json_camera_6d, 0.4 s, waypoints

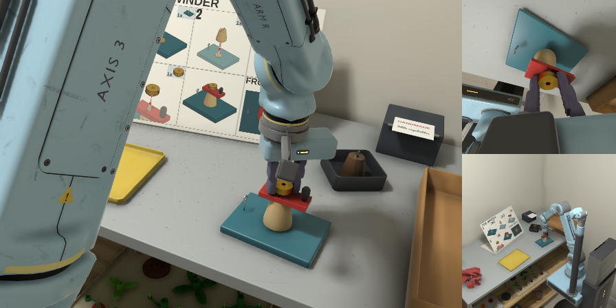R 67 46 658, -7 85 52, 98 -4 19, 26. Base. Camera 1287, 7 -85 -52
{"arm": {"position": [0.067, 0.046, 0.658], "rotation": [-0.182, -0.524, 0.832, 0.981, -0.037, 0.192], "gripper": 0.026}, "base": [0.000, 0.000, 0.000]}

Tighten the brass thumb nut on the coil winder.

{"arm": {"position": [0.069, 0.042, 0.668], "rotation": [0.653, -0.354, 0.670, 0.754, 0.386, -0.531], "gripper": 0.000}, "base": [0.000, 0.000, 0.000]}
